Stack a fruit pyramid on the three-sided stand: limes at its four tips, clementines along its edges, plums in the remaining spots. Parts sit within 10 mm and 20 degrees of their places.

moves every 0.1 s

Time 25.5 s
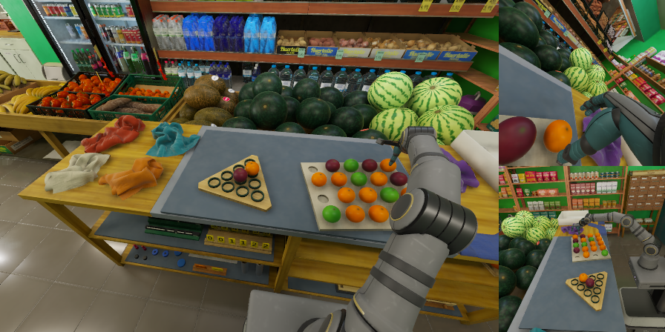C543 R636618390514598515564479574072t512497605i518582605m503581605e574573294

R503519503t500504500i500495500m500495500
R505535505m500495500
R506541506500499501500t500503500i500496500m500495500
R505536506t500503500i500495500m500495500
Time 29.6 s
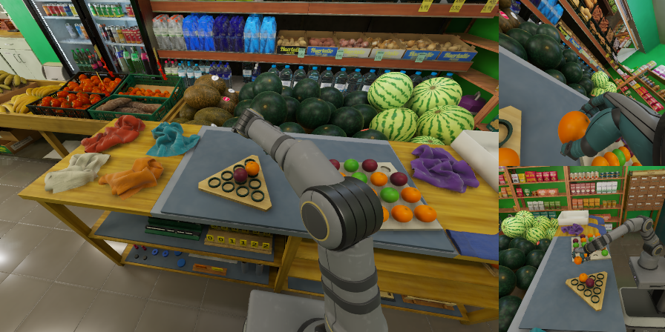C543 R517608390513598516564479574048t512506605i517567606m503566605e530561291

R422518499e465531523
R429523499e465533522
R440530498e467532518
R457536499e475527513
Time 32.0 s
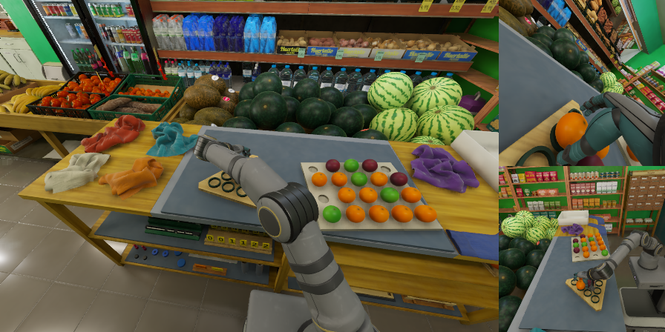C544 R490625388513598516564479574073t512496604i518582606m503581606e517574298

R516465484499500501500
R533465474498500502500
R548470466497501503500
R558476461496501503500
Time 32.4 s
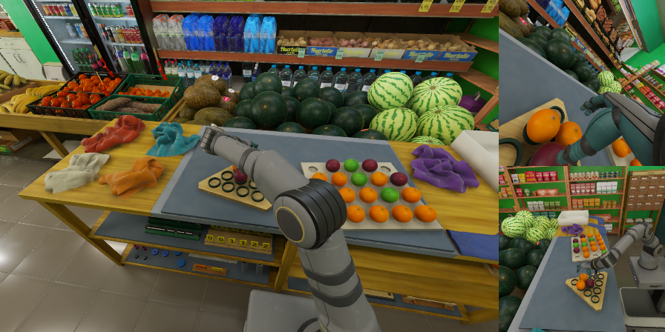C544 R499615381511598514564482575073t512496605i518582606m503582606e524564292

R562482458495501504500
R565486458494500504500
R566489457493500505500
R567492457493500505500
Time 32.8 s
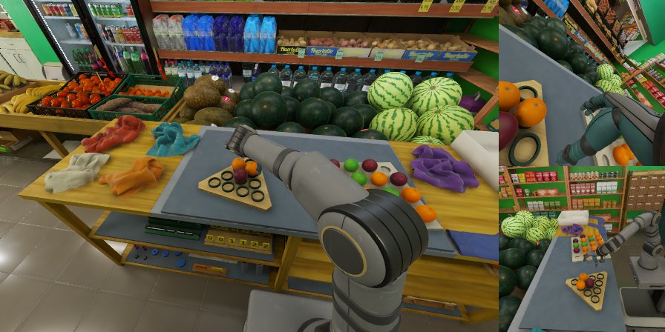C543 R516612370507599509564489576073t512496605i518582606m503582606e534553278

R566494457493501505500
R566496458493501505500
R566498458493501505500
R566500458493500506500
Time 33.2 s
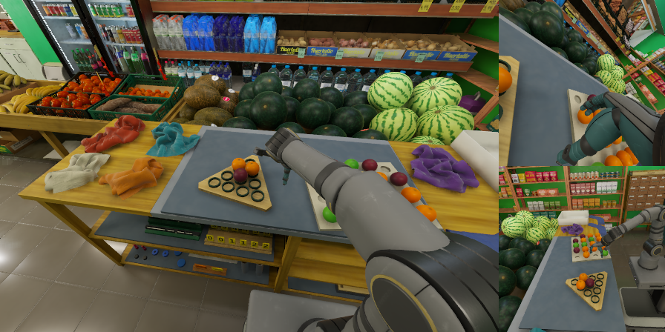C543 R536611357502600502565497576073t512496605i518582606m503582606e540549262

R566502458494500505500
R566504458494500505500
R562508459495500504500
R556512462495500504500
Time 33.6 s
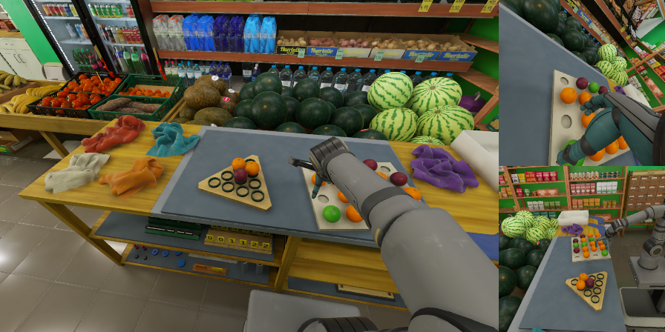C543 R553612346497600497565504576073t512496605i518582606m503582606e543548249

R545516469
R532517478
R519515487
R510510493
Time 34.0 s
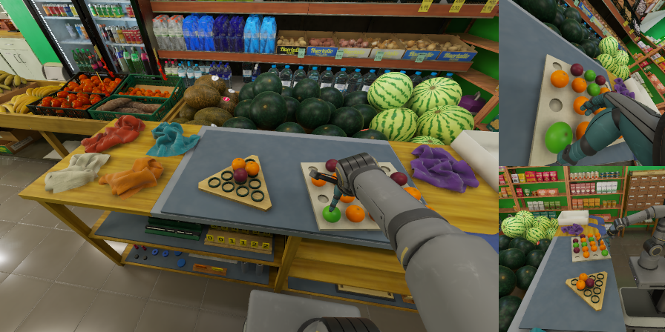C543 R564617337495600494565508576073t512496605i518582606m503582606e543549243

hold
hold
hold
hold
R499520500t500503500i500498500m500498500
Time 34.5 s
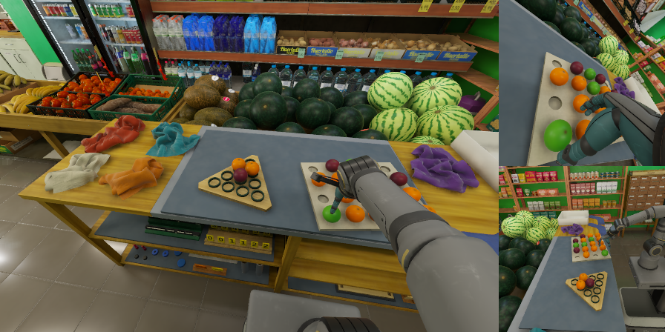C543 R565618337495600494565508576073t512496605i518582606m503582606e543549243

R498537499499500501500t500505500i500496500m500496500
R498544498
R498538498t500504500i500496500m500496500
R499525498t500504500i500496500m500496500
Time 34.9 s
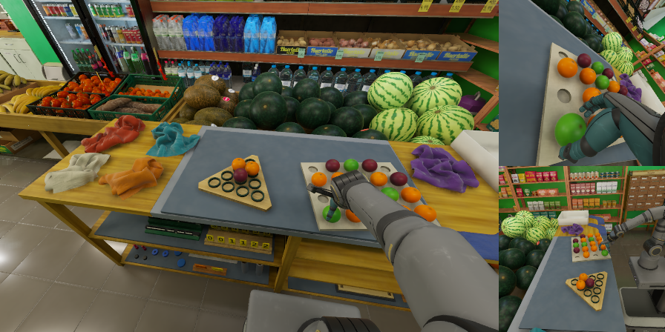C543 R564628336494600493565509576064t513501605i518578606m503578606e543549246

Rt500504500i500496500m500496500
R500506500t500504500i500496500m500495500
Rt500504500i500496500m500495500
Rt500504500i500496500m500495500
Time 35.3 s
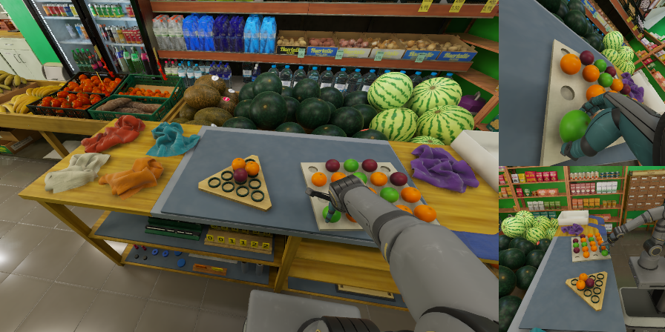C543 R564632336494600493565509576053t513506605i518572606m503571606e543549248

Rt500501500i500496500m500495500
Ri500501500m500499500
Rt500505500i500498500m500499499
R500499500t500510500i500496500m500498499
R500492500t501512499i500493499m500496499
R499483501t501510499
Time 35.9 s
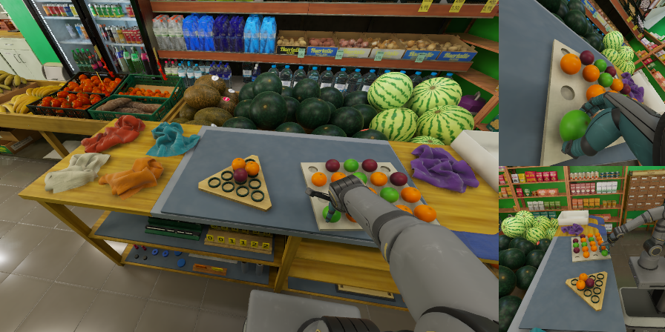C543 R564632336494600493565509576050t513508605i518571606m503570605e543549248

R491470504500497500500t501511499i499492499m500494499
R481461508500493500500t500510499
R465458514500488500500
R451461518500484500500
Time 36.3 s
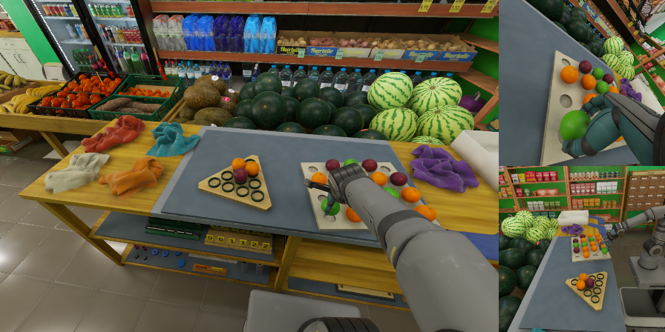C543 R560622338494600493561509579048t513509604i517570605m503569605e543549244

R438470522500481500500
R431479525500478500500
R427489526500477500500
R426497526500476501500
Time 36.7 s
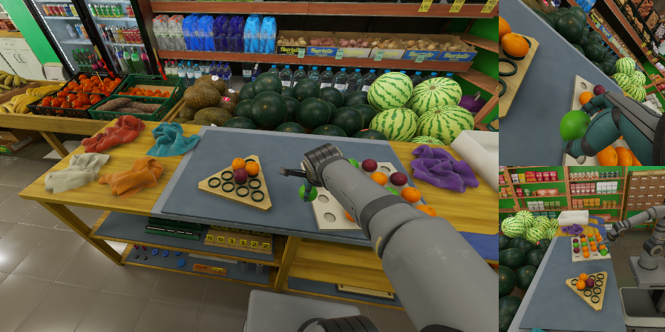C543 R541614345497600492543509590048t513509604i517569605m503569605e543549248

R426505526500477501500
R428511525500478501500
R433517524500480501500
R441522521500483501500
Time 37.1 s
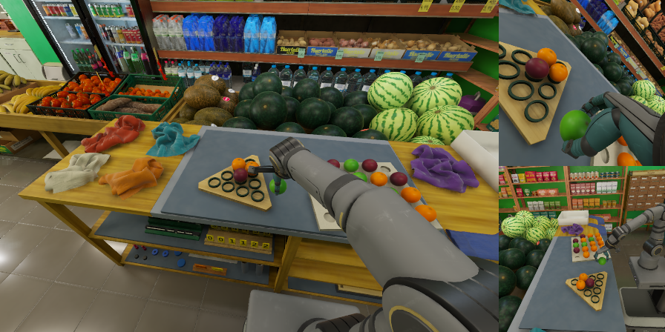C543 R519616352499600491521509597048t513509604i517569605m503569605e541548258

R454527516500488501500
R468529511501492500500
R482527506
R491522503
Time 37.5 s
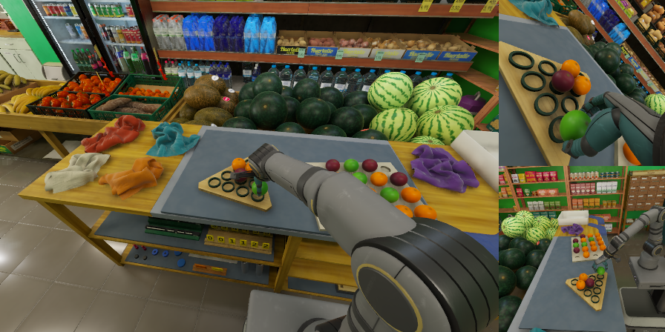C543 R507625356500600491511509599048t513509604i517569605m503569605e538549267

R497514501
R500507501500500501500
hold
hold
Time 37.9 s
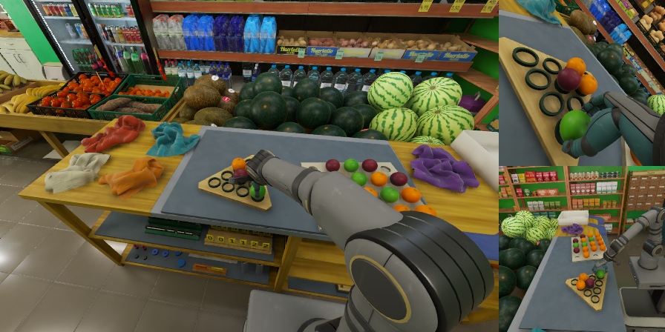C543 R506628356499600491510509599048t513509604i517569605m503569605e537550268

R501500500
hold
Rt499508500i500495500m500497500
R501501500t500503500i500498500m500499500
R501502500t500499500i500501500m500501500
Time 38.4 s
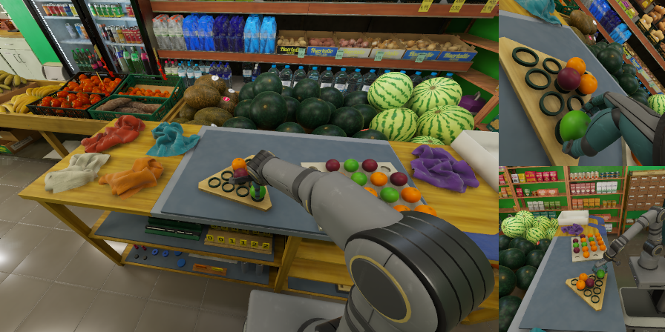C543 R506628356499600491510509599049t512508605i517570605m503569605e537550268

Ri500501500m500501500
Rt500499500i500502500m500502500
Rt500498500i500502500m500502500
R501499500t500494500i500506500m500506500
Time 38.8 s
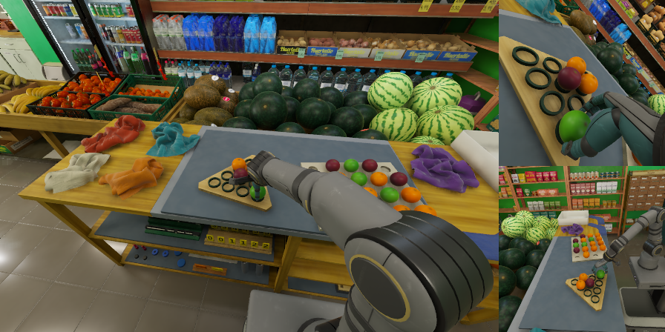C543 R506629356499600491510509599053t512506604i518572605m503571605e537550268

R501495501t500490500i500510500m500511500
R502488501
R510479499500501500500
R521472497500503500500
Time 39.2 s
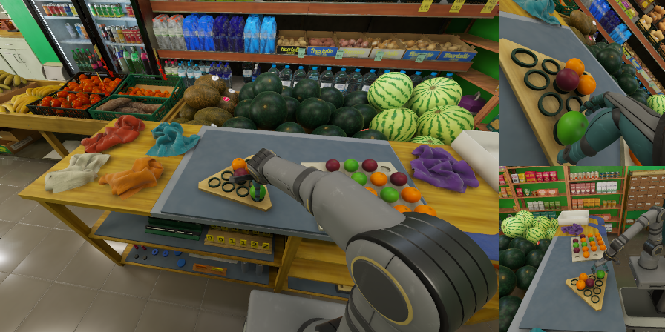C543 R506626356499600491510509599073t512497605i518582605m503582605e538550267

R538470492500506500500
R552471489500510500500
R562475485500513500500
R568479484500515500500
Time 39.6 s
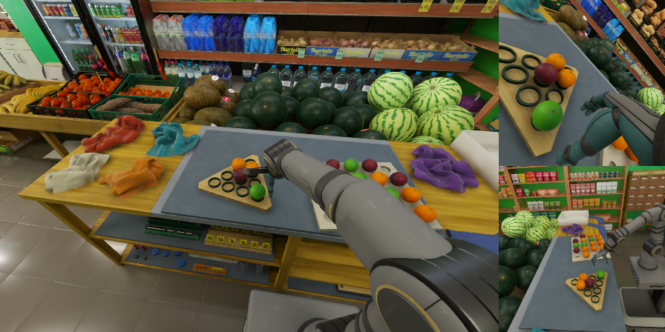C543 R519618354498600492518508598073t512496604i518582605m503582605e541548259

R571484483499517500500
R572487483499518500500
R572490482499519500500
R572491482500519500500
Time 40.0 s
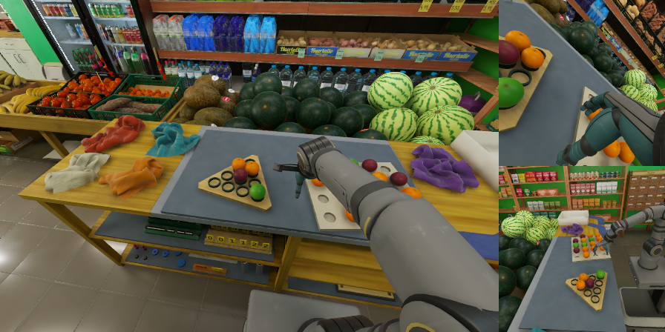C543 R540613349496600492535509593073t512496604i518582605m503582605e543548251

R572494482500519499500
R573496481500518499500
R573499481499518499500
R571503481499517500500
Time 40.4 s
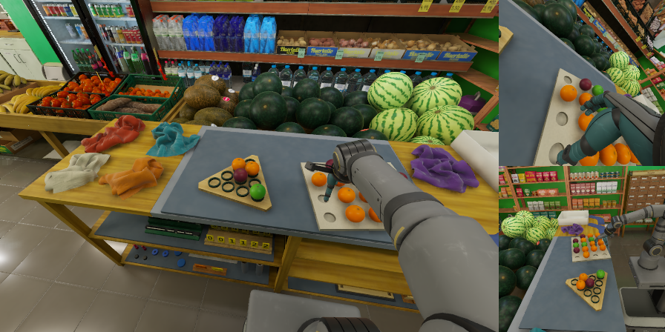C543 R562612343495600493552509585073t512496604i518582605m503582605e543549247

R566508482500514500500
R558512484500512500500
R543515488
R528516492500505499500
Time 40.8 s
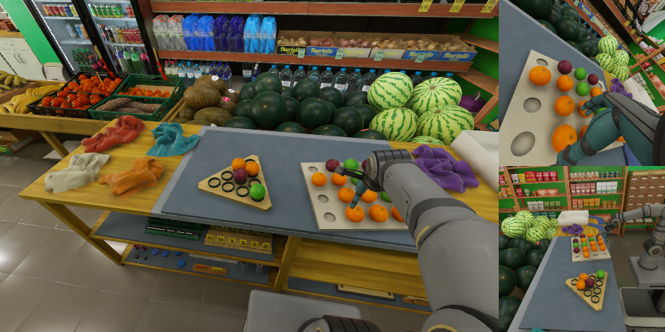C543 R580615338494600493563509577073t512496604i518582605m503582605e544549247

R515513496
hold
hold
hold
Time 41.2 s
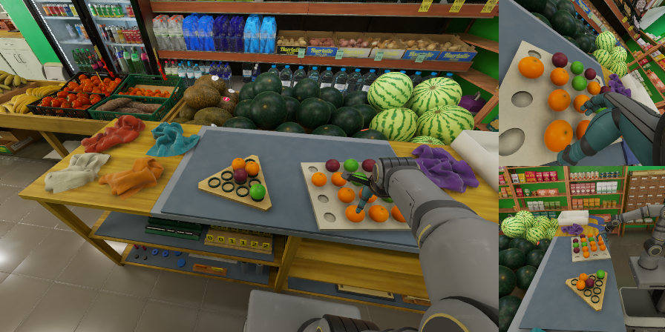C543 R583618337494600493565509576073t512496604i518582605m503582605e544548248

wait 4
R500500501
hold
hold
R499519499t500505500i500494500m501495500
R498537498
